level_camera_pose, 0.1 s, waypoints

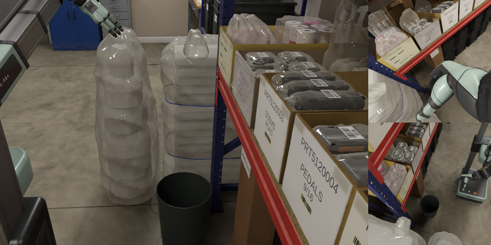R -292 289 1379, 30 64 71, 67 39 -63, 96, tips 15 -10 124, 21 104 125, 4 106 125, -12 103 122. Camera 1550, 0 48 88, 100 -1 0
R427572595530564571567539437096t500500500i500500500m500500500r500500500

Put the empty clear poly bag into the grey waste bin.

R433573590534564569571530437096t500499499m500498500r500502500
